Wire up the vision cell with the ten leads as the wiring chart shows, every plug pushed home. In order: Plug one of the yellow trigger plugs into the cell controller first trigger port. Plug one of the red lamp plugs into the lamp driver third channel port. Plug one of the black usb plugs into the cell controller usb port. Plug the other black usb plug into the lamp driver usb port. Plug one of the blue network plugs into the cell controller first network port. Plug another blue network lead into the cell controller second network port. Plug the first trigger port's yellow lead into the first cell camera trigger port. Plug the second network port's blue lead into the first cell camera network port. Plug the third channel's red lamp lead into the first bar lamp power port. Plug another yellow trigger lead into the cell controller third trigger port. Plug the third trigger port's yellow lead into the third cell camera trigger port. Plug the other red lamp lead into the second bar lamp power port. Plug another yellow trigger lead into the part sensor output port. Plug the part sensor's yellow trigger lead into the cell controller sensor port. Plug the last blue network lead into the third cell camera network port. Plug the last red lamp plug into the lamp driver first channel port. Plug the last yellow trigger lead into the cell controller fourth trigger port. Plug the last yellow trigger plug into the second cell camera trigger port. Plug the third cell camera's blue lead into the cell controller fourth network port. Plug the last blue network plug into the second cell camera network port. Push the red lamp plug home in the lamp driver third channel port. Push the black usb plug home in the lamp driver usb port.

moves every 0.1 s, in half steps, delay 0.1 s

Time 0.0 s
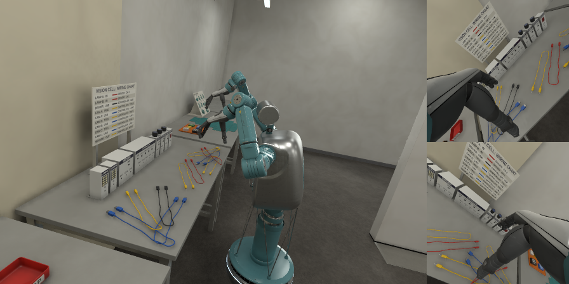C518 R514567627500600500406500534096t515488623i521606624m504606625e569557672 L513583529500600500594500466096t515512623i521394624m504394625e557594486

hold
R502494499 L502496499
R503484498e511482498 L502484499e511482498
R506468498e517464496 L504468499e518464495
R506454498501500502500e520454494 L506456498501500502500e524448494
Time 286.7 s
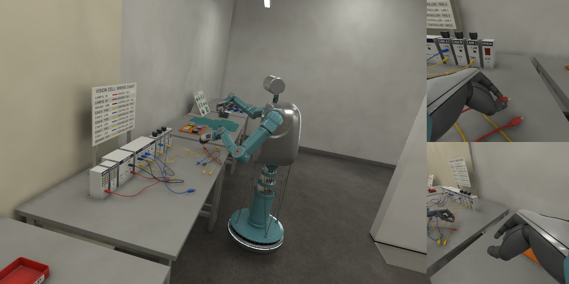C518 R534612826508575434401500487011t515528624i515566625m506543574e612602830 L503654717484574565597500525000t516464624i516443625m506455563e566635627

L517484427500490500500
L518480414500490500500t502485494i502514494e525482426
L521478407500488500500t502482493i503518493e528474419
L520476403500488500500t503478491i504521491e533468419
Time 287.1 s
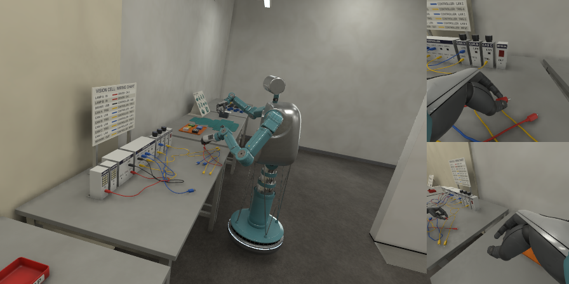C518 R534612826508575434401500487011t515528624i515566625m506543574e612602830 L506650702479574564595500531000t516464624i516443625m506455563e571634615

L520478403500488500500t504475489i505524488e535464419
L517480402500488500500t504472487i506527486e537454418
L517482402500488500500t504470485i506530484e540444419
L513486400500488500500i506529484e542430418
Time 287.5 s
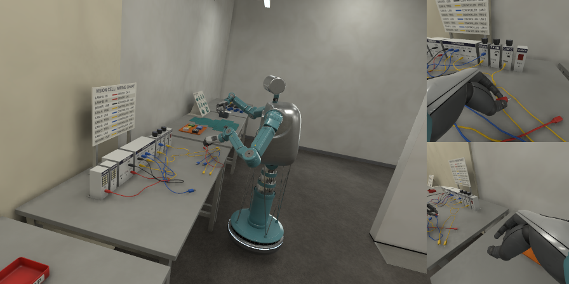C518 R534612826508574434401500487011t515528624i515566625m506543574e612602830 L510645681473574562592500540000t517463624i516443624m506455563e578626597

L510492398500486500500t503473487i505526486e542418422
L505496399500486500500t503474488i505526487m500499499e539404429
L502500401499488498500t502481492i503519491e530390437
L498502410499490498500t502488496i502513495e516382451
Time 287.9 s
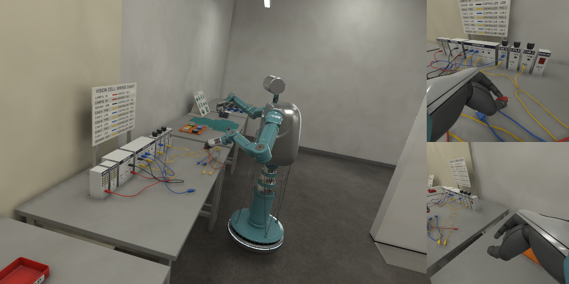C518 R534612826508574434401500487011t515528624i515566625m506543574e612602830 L512643659467574559587500549000t517463623i517443625m506455563e587608580

L498502420500490500500e495366467
L499500426498490501500e466338489
L501502418500490500500t501487495i502513495e461334509
L500500405500488500500e489376512
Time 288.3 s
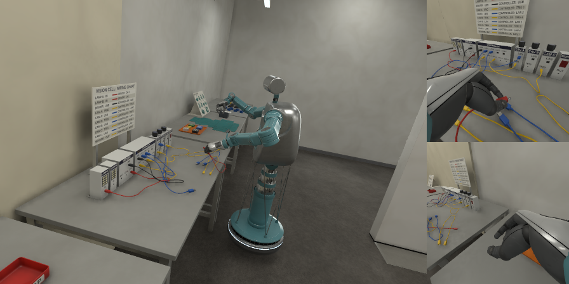C518 R535612826508575434401500487011t515528624i515566625m506543574e612602830 L512644641463574556584500555001t517464624i517443625m506454562e586579573

L500500397500486500500e523430502
L502500401500486500500e545472492
L501502403499488498500e556492487
L500504405499488498500e558502486
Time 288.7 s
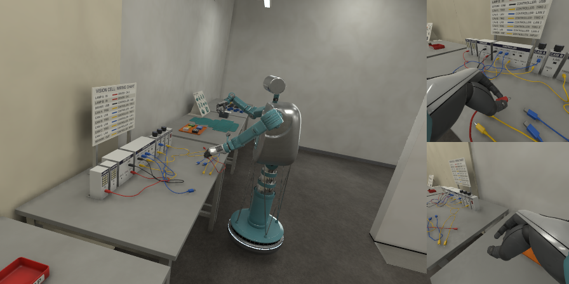C518 R535612826508575434401500487011t515528624i515566625m506543574e612602830 L512644621458574553579500562001t517464623i516443625m506454562e589561574

L500502402500488500500e553506489
L501502403500486500500e545508492
L500502416499488498500e539508494
L499502433499492498500e528510496
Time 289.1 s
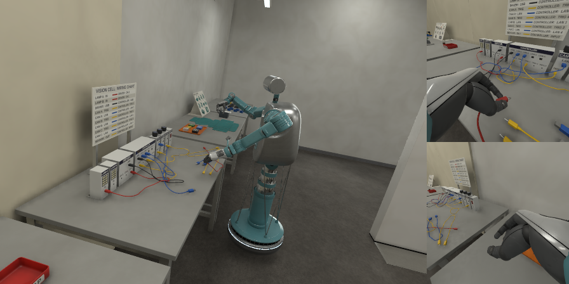C518 R535612826508575434401500487011t515528624i515566625m506543574e612602830 L512644600454574549573500568001t517464623i516443625m506454562e600562571

L501502461500494500500
hold
hold
hold
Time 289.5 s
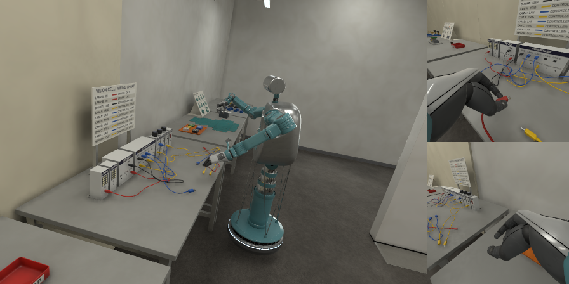C518 R535612826508575434401500487011t515528624i515566625m506543574e612602830 L512644591452574547570500572001t517464623i516443625m506454562e604563571

hold
hold
hold
B500504500
B501510500
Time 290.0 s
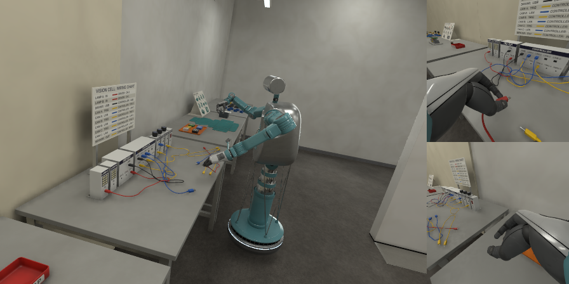C518 R534612826508575434401500487011t515528624i515566625m506543574e612602830 L512644591452574547570500572001t517464623i516443625m506454562e604563571

B502518500
L498502497 B503526500
Lt499488496 B503534500
B504541500
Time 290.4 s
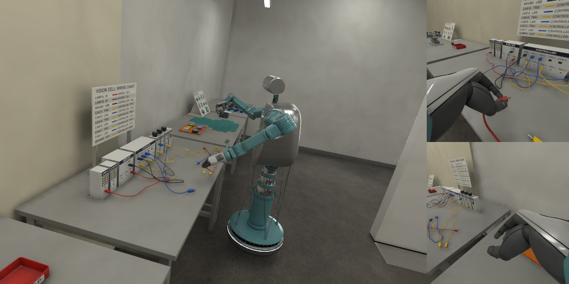C518 R532612819508574434401500487011t515528624i515566625m506543574e609602822 L509644584452574547570500572001t517464623i516443625m506454562e602563564

B505547500
B505553499
B506557499
B506561500
